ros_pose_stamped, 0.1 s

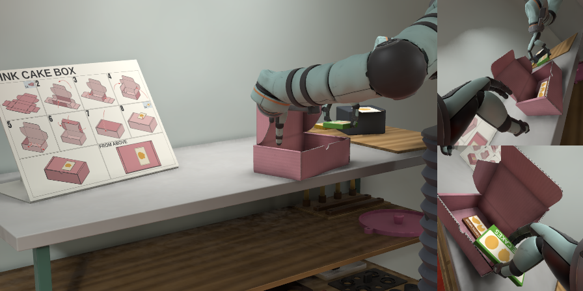R 414 57 107, 0 12 -99, 98 21 3, 47, tips 13 9 105, 18 69 106, 4 69 105. L 405 336 130, 29 -41 -87, -58 64 -50, 61, tips 13 -2 104, 18 -76 105, 4 -77 105. Base. Camera -455 1507 385, 65 -74 -20, -75 -66 -2
right_pose: {position: {x: 0.4140, y: 0.0571, z: 0.1070}, orientation: {x: -0.628, y: -0.776, z: -0.049, w: 0.039}}
right_gripper: {position: 0.0472}
right_thumb: {thumb_x: 0.0126, thumb_y: 0.0090, thumb_z: 0.1046}
right_index: {index_x: 0.0179, index_y: 0.0687, index_z: 0.1055}
right_middle: {middle_x: 0.0035, middle_y: 0.0688, middle_z: 0.1050}
left_pose: {position: {x: 0.4047, y: 0.3362, z: 0.1301}, orientation: {x: -0.341, y: 0.904, z: -0.250, w: 0.064}}
left_gripper: {position: 0.0615}
left_thumb: {thumb_x: 0.0129, thumb_y: -0.0023, thumb_z: 0.1044}
left_index: {index_x: 0.0178, index_y: -0.0761, index_z: 0.1050}
left_middle: {middle_x: 0.0035, middle_y: -0.0766, middle_z: 0.1051}
base: {forward: 0.0000, left: 0.0000, turn_left: 0.000}

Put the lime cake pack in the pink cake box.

right_pose: {position: {x: 0.4189, y: 0.1066, z: 0.0999}, orientation: {x: -0.644, y: -0.761, z: -0.070, w: 0.043}}
right_gripper: {position: 0.0327}
right_thumb: {thumb_x: 0.0137, thumb_y: 0.0191, thumb_z: 0.1037}
right_index: {index_x: 0.0177, index_y: 0.0621, index_z: 0.1048}
right_middle: {middle_x: 0.0036, middle_y: 0.0642, middle_z: 0.1043}
left_pose: {position: {x: 0.4048, y: 0.3363, z: 0.1302}, orientation: {x: -0.341, y: 0.904, z: -0.250, w: 0.065}}
left_gripper: {position: 0.0618}
left_thumb: {thumb_x: 0.0127, thumb_y: -0.0015, thumb_z: 0.1042}
left_index: {index_x: 0.0178, index_y: -0.0763, index_z: 0.1050}
left_middle: {middle_x: 0.0035, middle_y: -0.0766, middle_z: 0.1049}
